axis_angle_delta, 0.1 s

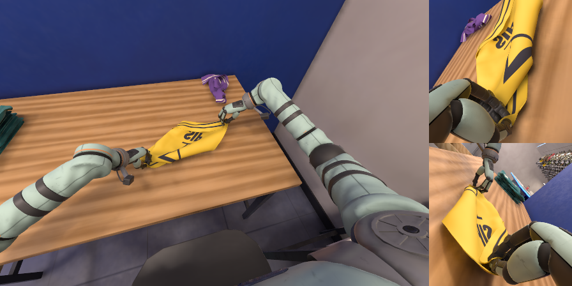R 562 -196 886, 5 25 -97, 20 95 26, 0, tips 14 41 102, 19 46 105, 4 45 104. L 468 139 831, 0 0 -100, -82 57 0, 3, tips 14 -37 100, 17 -49 102, 3 -55 104. Base. Head -15 45. Camera 148 -21 1339, 57 -18 -80, -26 -97 4

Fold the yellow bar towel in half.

right position: 0.0 0.0 0.0; rotation: -0.98 -0.20 -0.06 0.1; thumb: 0.1 1.2 -0.6; index: -0.2 -1.2 -0.5; middle: 0.0 -0.3 -0.2
left position: 0.2 -0.1 0.0; gripper: 0.0; thumb: 0.0 -0.6 -0.2; index: 0.0 0.5 -0.1; middle: 0.1 0.5 -0.1
head: 0.1 0.0
